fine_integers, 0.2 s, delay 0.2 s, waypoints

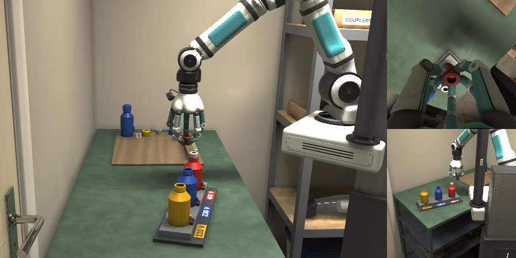R 455 296 179, 1 0 -100, -96 -29 0, 33, tips 0 -24 146, 23 -8 145, 14 20 146, -14 20 146, -23 -7 146. Base. Camera -265 1391 581, 51 -81 -27, -84 -55 4
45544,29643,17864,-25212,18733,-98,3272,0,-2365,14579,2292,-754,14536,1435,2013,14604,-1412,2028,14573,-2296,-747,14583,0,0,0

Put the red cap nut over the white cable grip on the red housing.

40054,33344,17984,-27073,15979,-74,1781,0,-382,13517,-312,113,12901,-309,-361,12845,237,-231,12932,415,125,12856,-34,21,2
